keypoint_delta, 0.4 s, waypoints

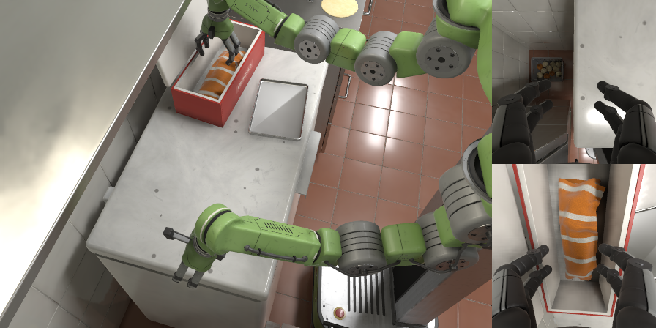R -100 968 1055, -7 100 4, 92 8 -39, 75, tips 19 -46 146, 18 46 147, -18 46 147, -18 -46 147. L -139 983 367, -33 94 10, 30 0 96, 70, tips 18 43 147, 18 -43 147, -18 -43 147, -18 43 147. Base. Camera 1108, -1 84 55, 100 1 0

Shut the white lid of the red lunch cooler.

R514423468436453525431514527t500499500i500500500m500500500r500500500 L500500500499500495501500504t500501500i500500500r500500500 B500500500
